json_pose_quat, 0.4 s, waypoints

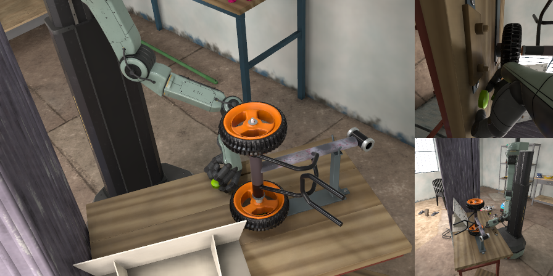R 476 121 705, 0 -76 -65, 100 1 0, 29, tips 21 23 129, 22 89 131, 8 53 90, -13 49 80. Base. Camera 1581 -361 1959, -69 30 -66, 49 86 -12
{"arm": {"position": [0.476, 0.121, 0.705], "rotation": [0.297, 0.640, 0.644, -0.296], "gripper": 0.029, "thumb": [0.021, 0.023, 0.129], "index": [0.022, 0.089, 0.131], "middle": [0.008, 0.053, 0.090], "ring": [-0.013, 0.049, 0.080]}, "base": [0.000, 0.000, 0.000]}

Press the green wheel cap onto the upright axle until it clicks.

{"arm": {"position": [0.476, 0.121, 0.704], "rotation": [0.296, 0.639, 0.645, -0.297], "gripper": 0.019, "thumb": [0.023, 0.030, 0.129], "index": [0.023, 0.081, 0.131]}}
